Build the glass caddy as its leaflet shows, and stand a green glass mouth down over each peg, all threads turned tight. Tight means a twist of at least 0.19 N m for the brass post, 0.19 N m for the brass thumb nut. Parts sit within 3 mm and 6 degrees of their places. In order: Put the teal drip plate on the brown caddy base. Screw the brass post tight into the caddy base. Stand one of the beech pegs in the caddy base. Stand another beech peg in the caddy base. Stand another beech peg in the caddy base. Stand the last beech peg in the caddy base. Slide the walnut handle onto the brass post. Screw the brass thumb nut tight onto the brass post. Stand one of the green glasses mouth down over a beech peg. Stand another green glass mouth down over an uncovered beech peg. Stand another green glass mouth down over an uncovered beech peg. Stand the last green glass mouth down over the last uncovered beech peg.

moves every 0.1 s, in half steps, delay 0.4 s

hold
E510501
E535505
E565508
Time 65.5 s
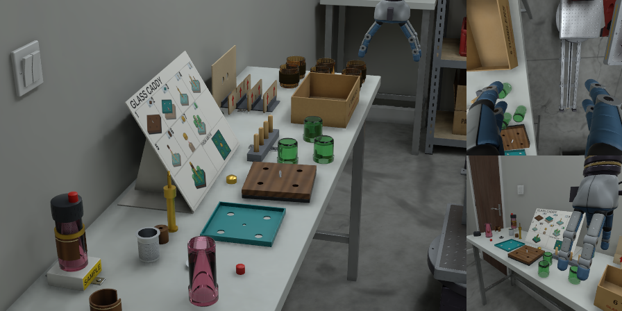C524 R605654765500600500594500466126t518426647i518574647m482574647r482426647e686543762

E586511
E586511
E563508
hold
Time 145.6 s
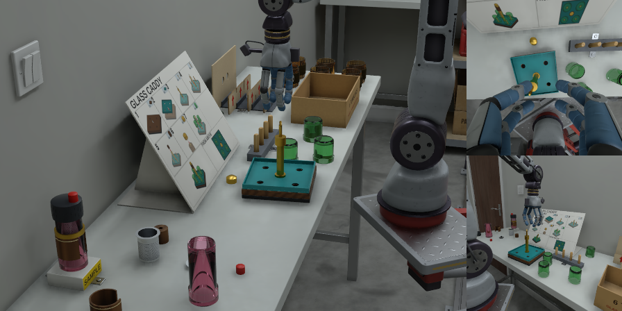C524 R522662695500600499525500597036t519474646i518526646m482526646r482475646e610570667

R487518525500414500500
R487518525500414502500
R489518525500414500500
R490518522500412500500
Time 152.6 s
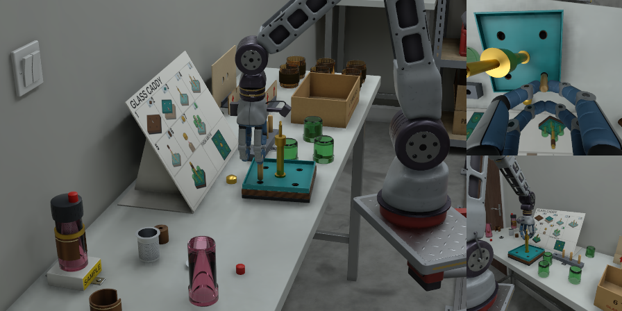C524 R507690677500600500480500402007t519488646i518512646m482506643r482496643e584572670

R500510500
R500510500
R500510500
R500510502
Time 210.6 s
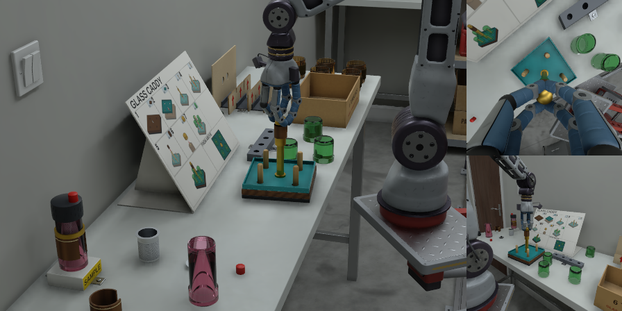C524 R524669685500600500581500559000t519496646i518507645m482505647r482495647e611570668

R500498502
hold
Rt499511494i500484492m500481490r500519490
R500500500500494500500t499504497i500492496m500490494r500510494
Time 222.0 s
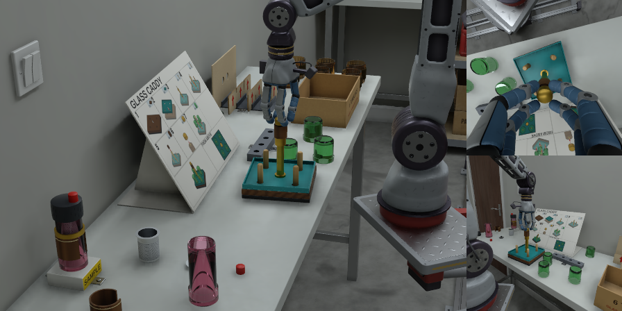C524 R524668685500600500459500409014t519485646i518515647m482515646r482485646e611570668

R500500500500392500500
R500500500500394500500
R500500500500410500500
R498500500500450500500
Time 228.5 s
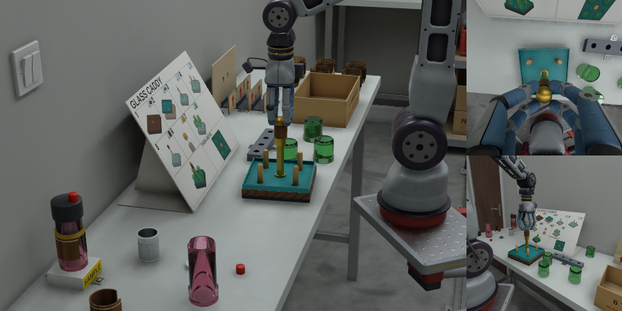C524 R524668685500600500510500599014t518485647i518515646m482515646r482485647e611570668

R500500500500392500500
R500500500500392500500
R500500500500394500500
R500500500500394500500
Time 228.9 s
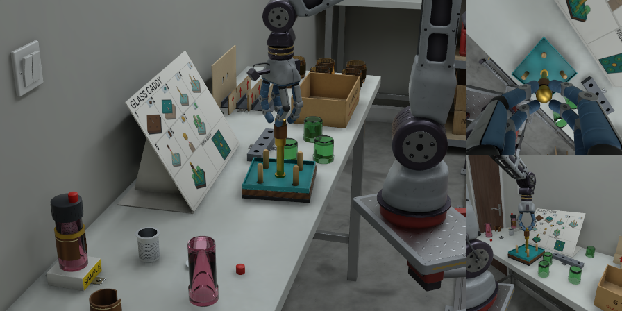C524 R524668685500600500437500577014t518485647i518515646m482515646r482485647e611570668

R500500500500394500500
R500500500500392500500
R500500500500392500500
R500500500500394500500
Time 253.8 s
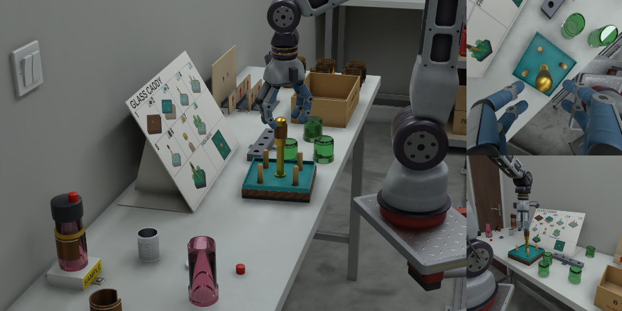C524 R526666681500600500591500541060t518461647i518537647m482537646r482464647e614571667

R497526574500486500500
R506544570502484500500
R515560566502484500500
R523572563502484500500
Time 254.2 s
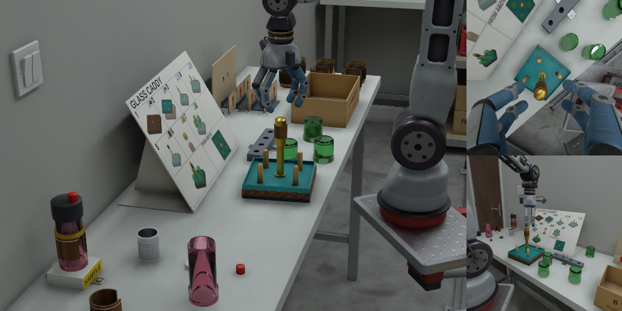C524 R524660692500600499588500547059t518462647i518537647m482537646r482464647e612570667

R528578558502484502500
R528576549502484500500
R525568542502488500500
R517560531500492500500
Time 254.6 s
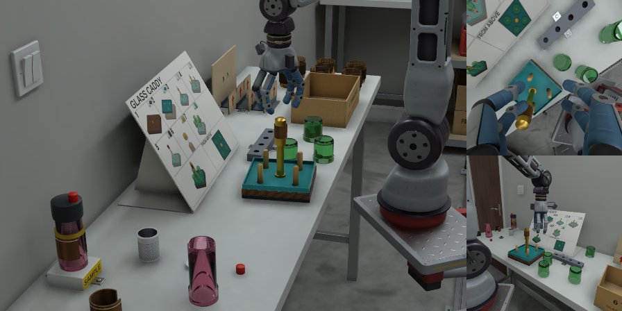C524 R525669707500600499583500556059t518462647i518537647m482537646r482464647e604570669

R509550516
R503534505502498500500
R500514502
hold
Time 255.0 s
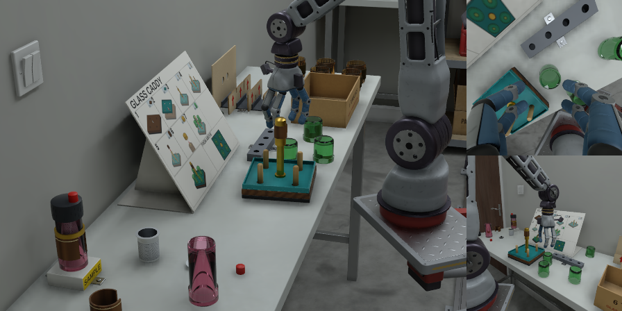C524 R531685718500600500576500565059t518462647i518537647m482537646r482464647e597570674

hold
R498516502
R496532503
R498538502
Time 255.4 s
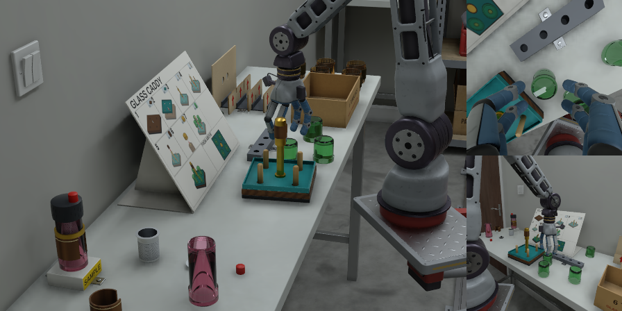C524 R532693720500600500575500567059t518462647i518537647m482537646r482464647e593571677

R500534500
R500522500
hold
hold
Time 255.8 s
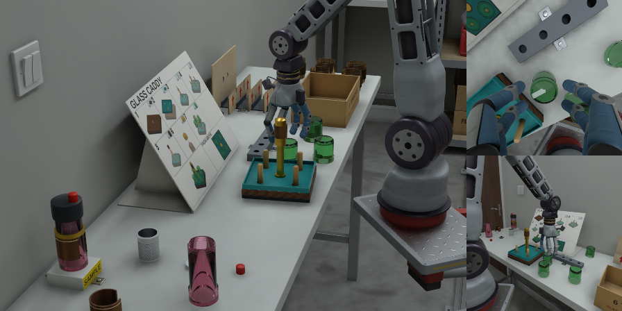C524 R532696721500600500575500567059t518462647i518537647m482537646r482464647e590572679

Rt500502500i500498500m500498500r500502500
Rt500505500i500495500m500495500r500505500
Rt500508500i500492500m500492500r500509500
Rt500510500i500489500m500489500r500511500
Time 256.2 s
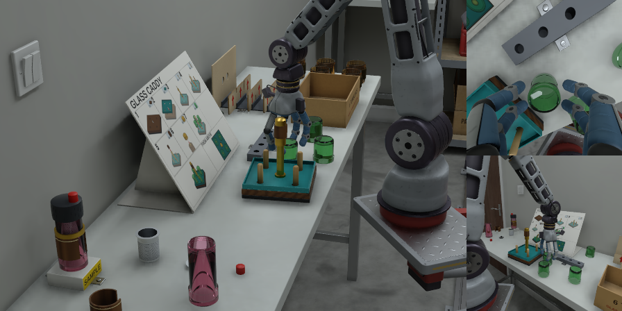C524 R532701721500600500575500567059t518462647i518537647m482537646r482464647e587572681

Rt500511500i500488500m500488500r500512500
Rt500511500i500488500m500488500r500511500
Rt500501499i500497499m500496499r500504499
Rt500504497i500492496m500490496r500510496
Rt500507497i500488495m500486495r500514495
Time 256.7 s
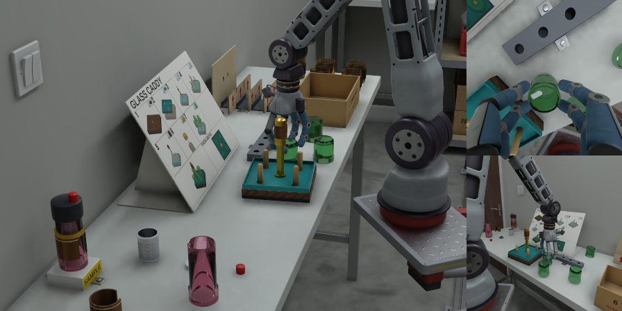C524 R532701721500600500575500567040t518472647i518528647m482528647r482472647e587572681

Rt500507498i500491497m500489497r500512496
R500496500
R500480500
R498460498500502500500
R497444495500504500500
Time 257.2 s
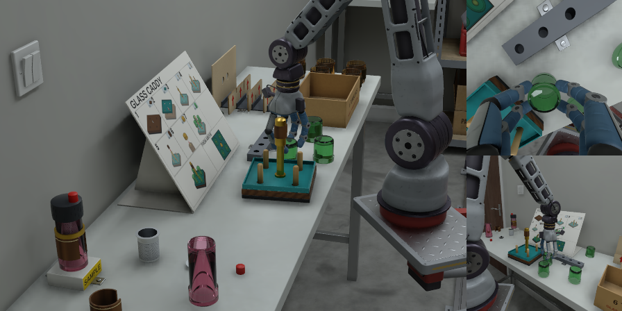C524 R532701721500600500575500567035t518474646i518525646m482526646r482473647e587572681

R494434489500506500500
R488436480500506500500t500508498i500489497m500487496r500515496
R480444471498508500500t500509497i500487496m500485495r500516495
R476454464498508500500i500486496m500484495r500517495
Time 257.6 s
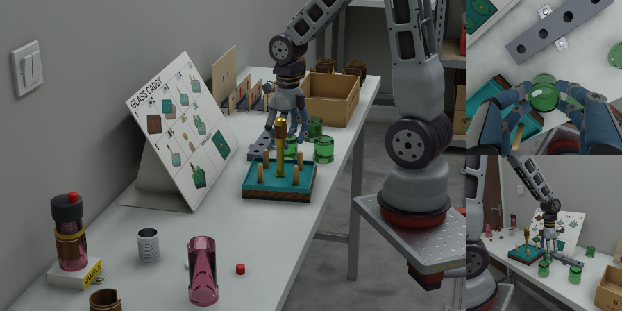C524 R532697721500600500575500566035t518475646i518525646m482526646r482474647e590572679

R471462457500508500500
R465472446500508500500
R459478439500508500500
R461484438498508500500
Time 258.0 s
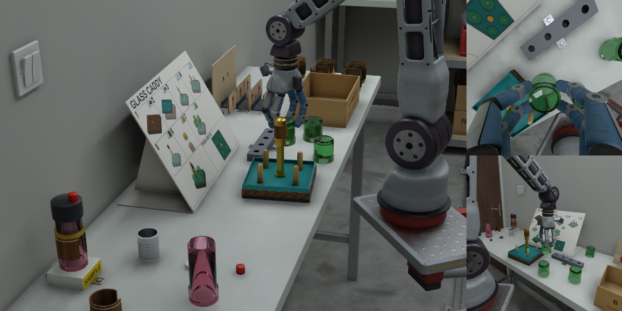C524 R529684717500600500578500562034t519475646i518525646m482526646r482474646e597570674

R465492446498506500500
R476508464
R488524482500502500500
R496520493
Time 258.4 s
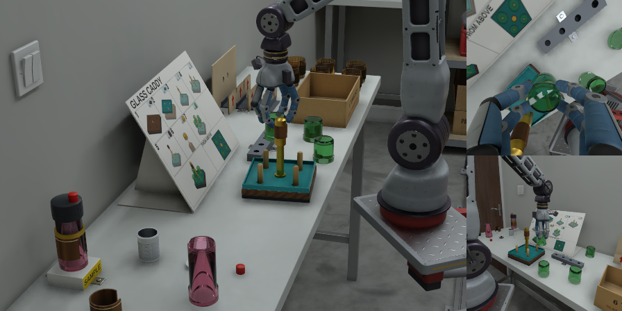C524 R522677706500600500582500558034t519475646i518525646m482526646r482474646e599570671

hold
hold
hold
R498516502
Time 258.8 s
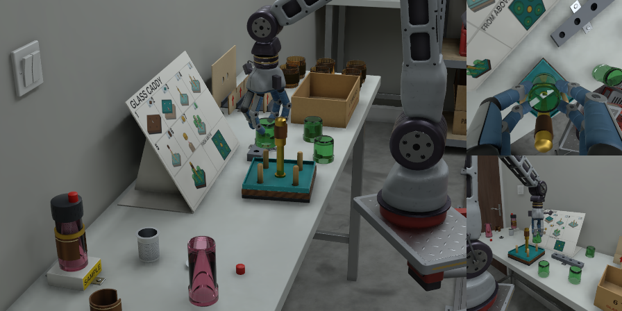C524 R516678697500600500584500555034t519475646i518525646m482526646r482474646e596570672

R499534504
R498544502
R500546500
R500542500
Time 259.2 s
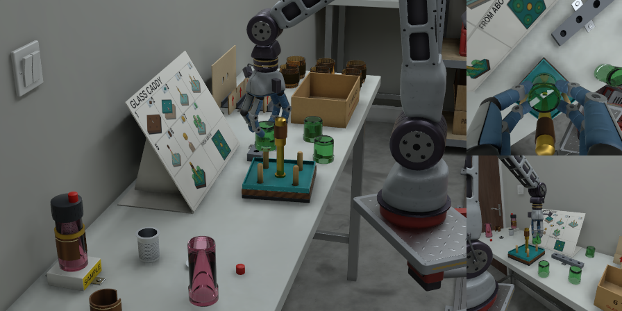C524 R516679697500600500584500555034t519475646i518525646m482526646r482474646e595570672

R500534500
R500522500
R500512500
hold
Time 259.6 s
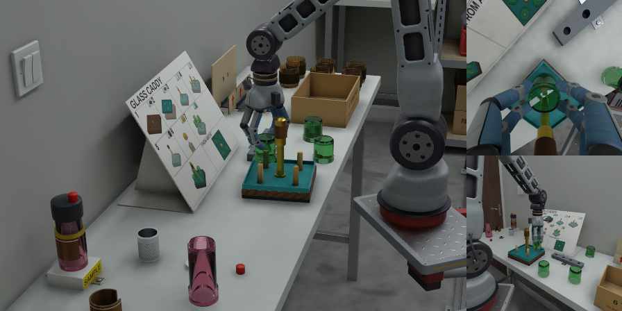C524 R516689698500600500584500555034t519475646i518525646m482526646r482474646e590571673

R500502500
hold
hold
Rt500507498i500490497m500488496r500513496
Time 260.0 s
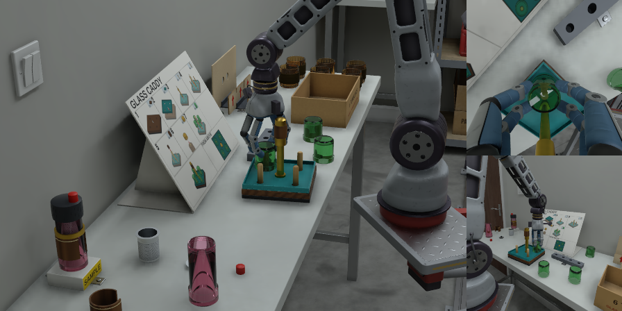C524 R516693698500600500584500555034t519475646i518525646m482526646r482474646e587572674

Rt500502499i500497499m500496499r500505499
Rt500499500i500501500m500501500r500499500
hold
Rt500499500r500499500
Rt500499500i500501500m500501500
Rt500497500i500503500m500503500r500497500
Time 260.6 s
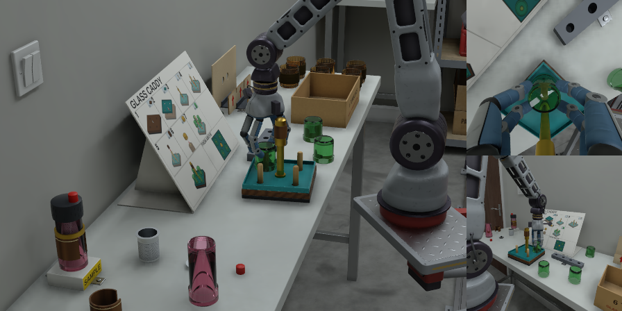C524 R516693698500600500584500555035t519474646i518526646m482527646r482473646e587572674

Rt500492500i500508500m500507500r500493500
Rt500491500i500510500m500509500r500491500
Ri500507500m500507500
Rr500497500
Rm500501500r500499500
R500498500t500500501i500501501
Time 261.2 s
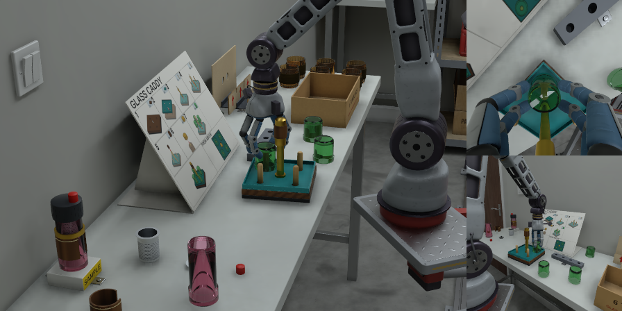C524 R516693698500600500584500555047t519468646i518531646m482532646r482468647e587572674

R500480500t500500501
R502458502
R508444511
R516444521
R532458538
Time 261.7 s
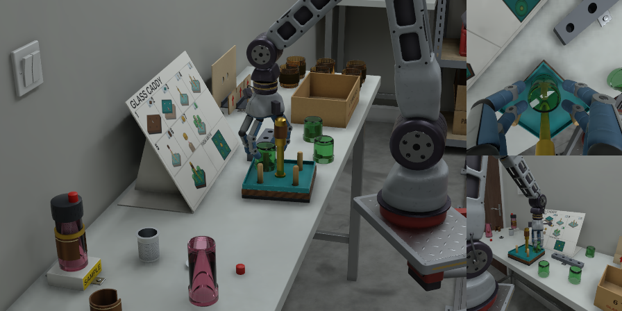C524 R516693698500600500584500555057t519463646i518537646m482537646r482463647e587572674

R546472556500494500500
R554488565500466500500
R557500562500436500500
R557508552502420500500
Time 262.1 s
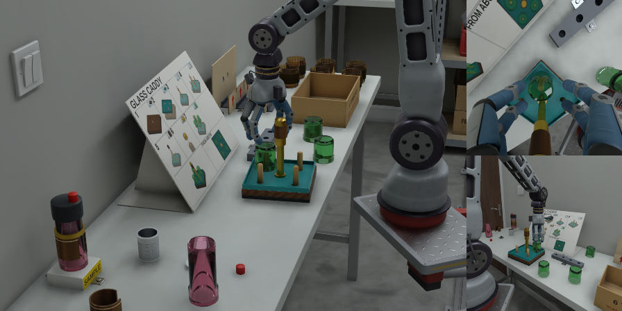C524 R518683700500600500584500555058t519463647i518537647m482537646r482463647e594571672

R555512540502414500500
R553514532502414498500
R554516526502414498500
R557520521502414500500
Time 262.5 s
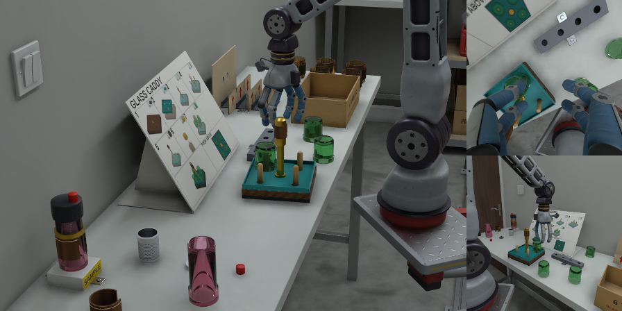C524 R529680712499600499568501573058t519463647i518537647m482537646r482463647e601570671

R559522519500416500500
R561524518500420500500
R557530517502428500500
R539534513502450500500
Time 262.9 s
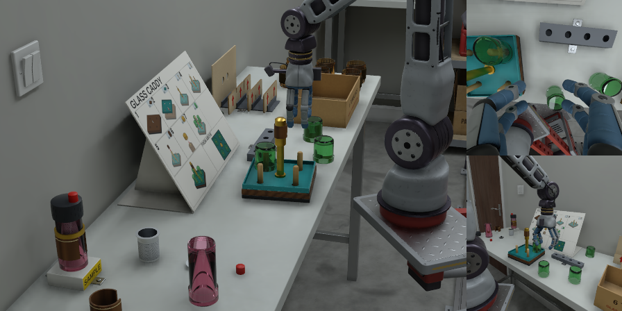C524 R541682720500600500512500599058t519463647i518537647m482537646r482463647e604570669

R520536506500474498500
R507524503500490498500
hold
hold
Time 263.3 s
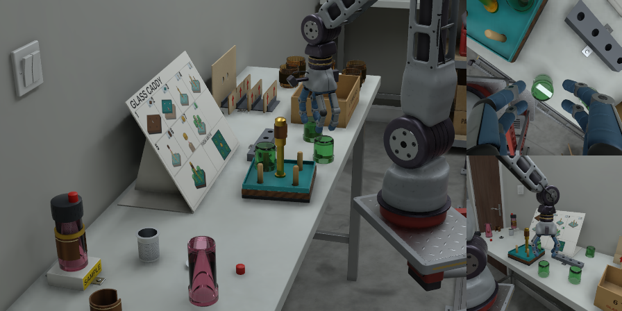C524 R553688724500600500456500590058t519463647i518537647m482537646r482463647e606570667

hold
R499516496
R499532494
R499538496
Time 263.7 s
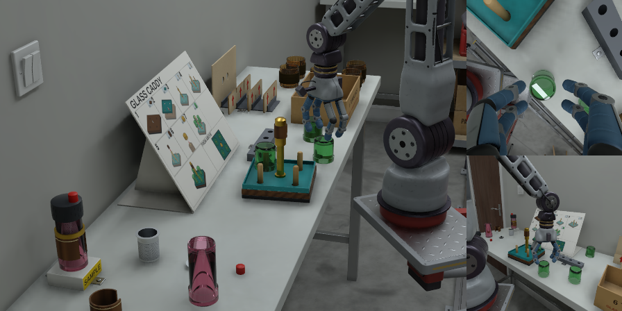C524 R556693725500600500445500584058t519463647i518537647m482537646r482463647e604570669

R500532498
R502520498
hold
hold
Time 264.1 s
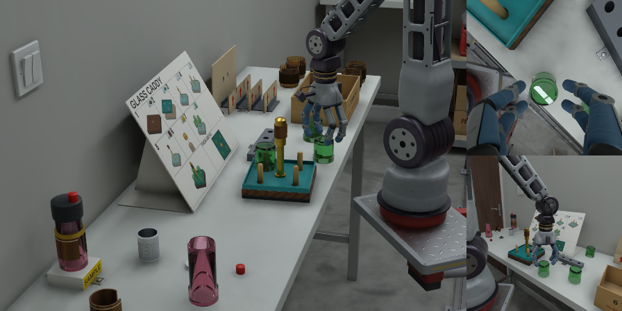C524 R556697724501600500445501584058t519463647i518537647m482537646r482463647e602570671

R498500502
Rt500502500i500498500m500499500r500502500
R500500500t500505500i500495500m500495500r500505500
Rt500509500i500491500m500492500r500509500
Rt500510500i500489500m500489500r500511500
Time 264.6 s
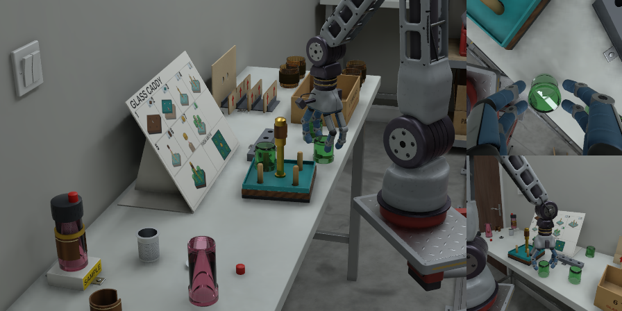C524 R556701723500600500445500584058t519463647i518537647m482537646r482463647e600570674

Rt500511500i500488500m500489500r500512500
Rt500506500i500488500m500489500r500511500
Rt500502499i500497499m500498499r500503499
Rt500506497i500491496m500491497r500509496
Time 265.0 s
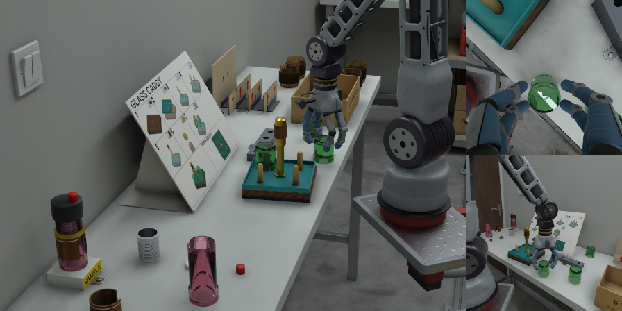C524 R556701724500600500445500584049t519468647i518533647m482533646r482467647e600570674

Rt500511496i500485494m500485495r500516494
hold
R500496500t499508498i500488497m500489497r500512497
R498482498
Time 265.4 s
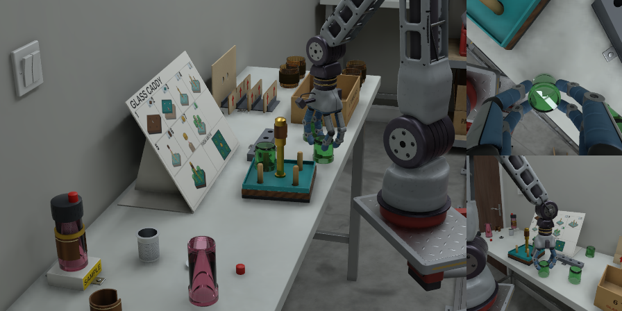C524 R556701724500600500445500584036t519474647i518526648m482528647r482473647e600570674

R491464496
R473446487t500508498
R454436475m500488497r500513497
R436434466t500510497i500486496m500486496r500514496
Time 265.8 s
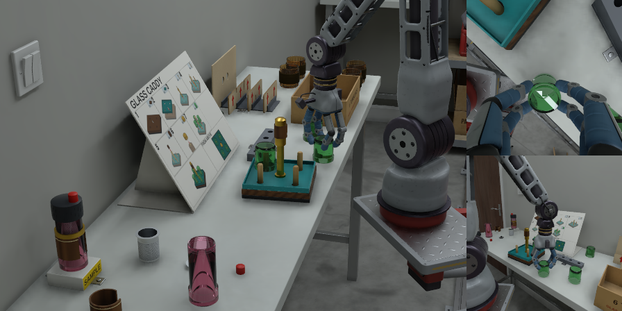C524 R556700724500600500445500584034t519476646i518525646m482527646r482474646e600570674

R425440462t500511496i500484495m500484495r500516495
R420448459i500483495m500483495r500517495
R418452457
R418454455
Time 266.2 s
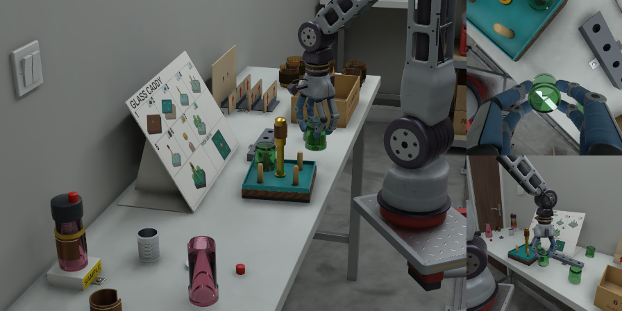C524 R549688720501600500445500584034t519476646i518525646m482527646r482474646e605570668

R416454456t499511497
R418456455
R418456455
R421456451
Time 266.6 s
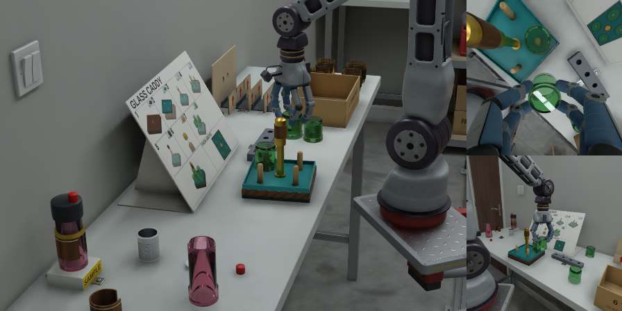C524 R531677711501600500445500584033t519476646i518525646m482527646r482474646e605570669

R428456445
R445460440
R465466438
R496480438
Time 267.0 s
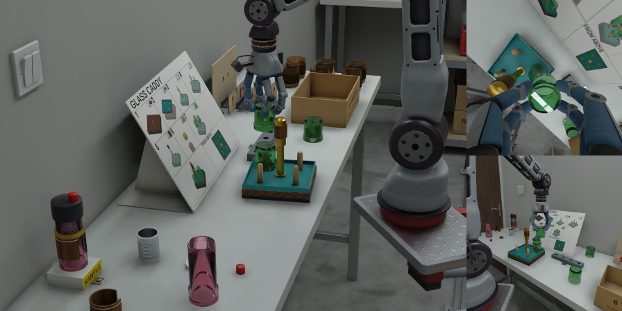C524 R514667701501600500445500584033t519476646i518525646m482527646r482474646e598570671

R525498440
R540524447
R538550456
R525568473
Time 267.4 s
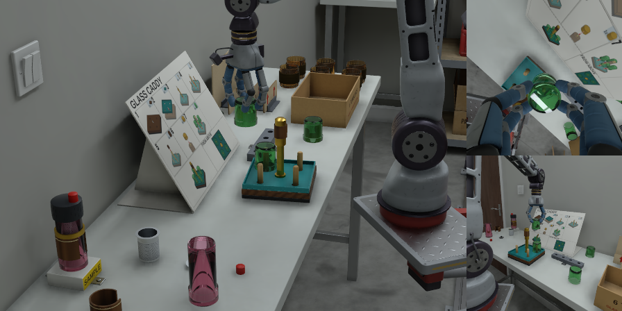C524 R503660688501600500445500584033t519476646i518525646m482527646r482474646e593571671

R515574485
R507564495
R502546498
R500524500
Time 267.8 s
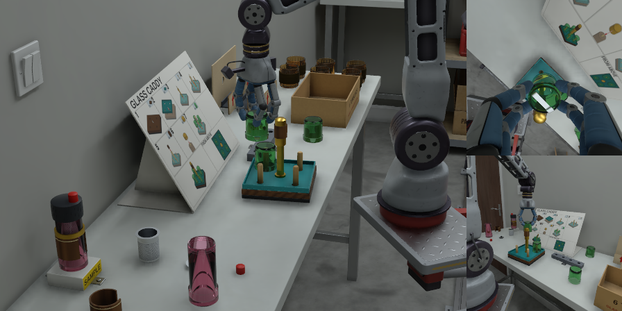C524 R511667677500600500445500584033t519476646i518525646m482527646r482474646e599570669

R500508500
hold
hold
R498516500
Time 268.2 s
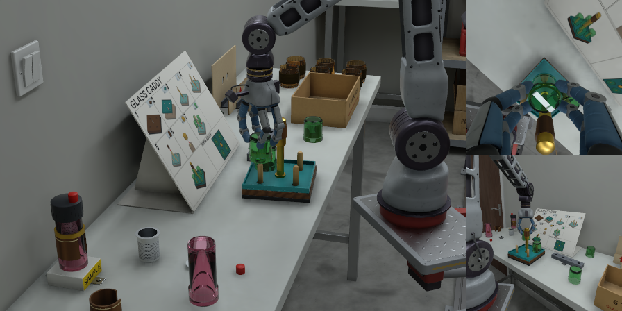C524 R512679676500600500445500584033t519476646i518525646m482527646r482474646e595570669

R496534499
R498544498
R500544500
R500540500
R500534500
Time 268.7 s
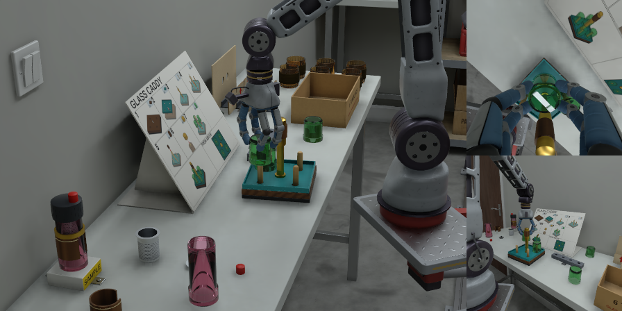C524 R512681676500600500445500584033t519476646i518525646m482527646r482474646e594571670

R500522500
R500512500
R500506500
R500502500
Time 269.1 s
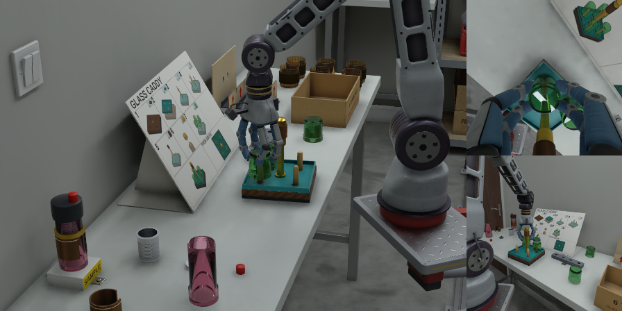C524 R511690676500600500445500584033t519476646i518525646m482527646r482474646e588571670

hold
hold
Rt500508498i500487497m500487497r500513497
Rt500503499i500496499m500496499r500504499
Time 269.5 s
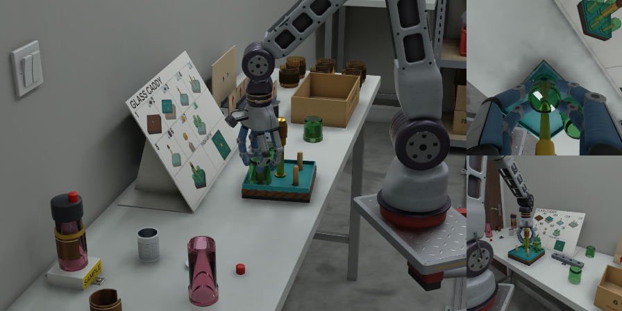C524 R511694676500600500445500584033t519476646i518525646m482527646r482474646e585572670

Rt500499500i500501500m500501500r500499500
hold
Rt500499500m500501500
Ri500501500r500499500
Rt500497500i500503500m500503500r500497500
Rt500492500i500507500m500507500r500493500
Rt500489500i500510500m500511500r500490500
Rt500492500i500507500m500507500r500493500
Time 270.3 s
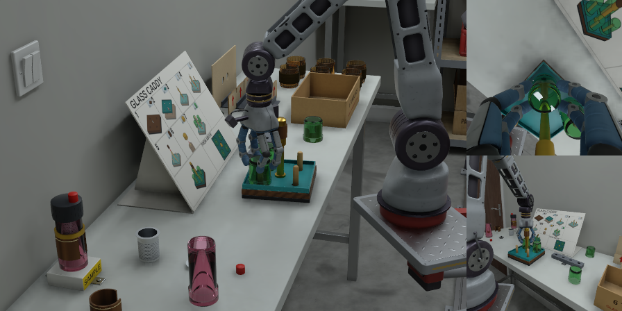C524 R511693676500600500445500584038t519474646i518527647m482529646r482472647e585572670

Rm500503500
Rr500499500
R500498500
R500482500
R498462500500498500500
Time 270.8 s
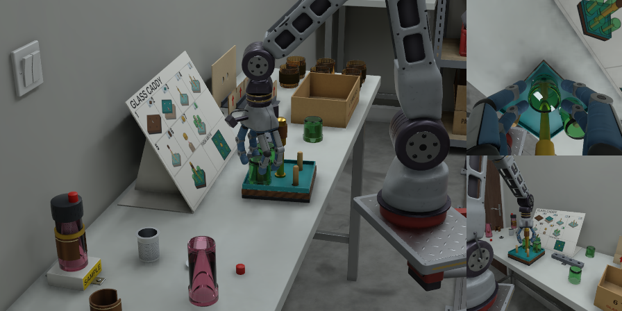C524 R511693676500600500445500584056t519464646i518536647m482537646r482464647e585572670

R493438506500490500500
R482424512500482500500
R462434526500476500500
R445458540500472500500
R448482555500470500500
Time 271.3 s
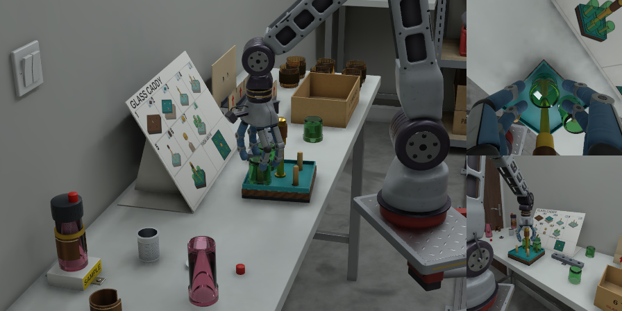C524 R511690676500600500445500583058t519463647i518537647m482538646r482463647e588571670

R466498566500468500500
R498510580500464500500
R526512591502460500500
R549514592502454500500
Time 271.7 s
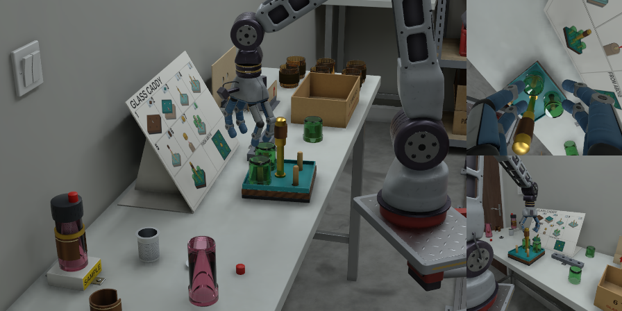C524 R504676681500600500432500573058t519463647i518537647m482538646r482463647e588571671

R559514588500452500500
R566514585500452500500
R568514582502450502500
R570514582502450500500
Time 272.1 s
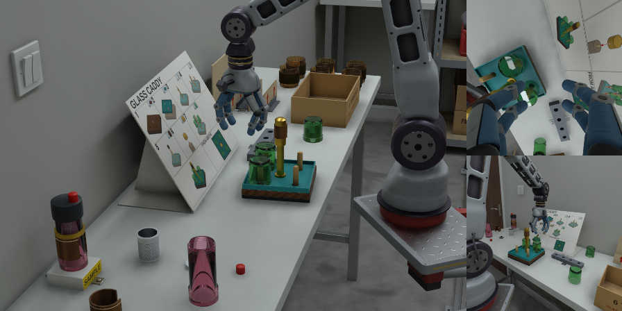C524 R502677698500600500415501552058t519463647i518537647m482538646r482463647e584572675

R568514582502450500500
R568514582502452500500
R569514580502452500500
R570514582502454500500
